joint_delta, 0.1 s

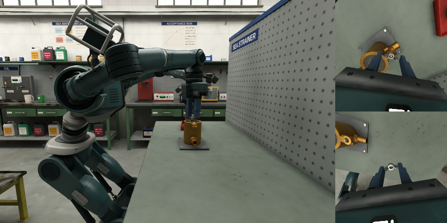R joints 109 45 -96 94 -76 97 -158, 478 -226 196, 0 -1 -100, 45 -89 0, 37. L joints 113 14 -114 78 -64 79 10, 510 47 143, 1 1 -100, 74 67 1, 49. Torso joints 268. Base. Camera 373 -905 315, 1 99 -16, 100 -1 0

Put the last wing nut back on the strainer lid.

R500500500500500500500489 L500500500500500500501477 B500500500
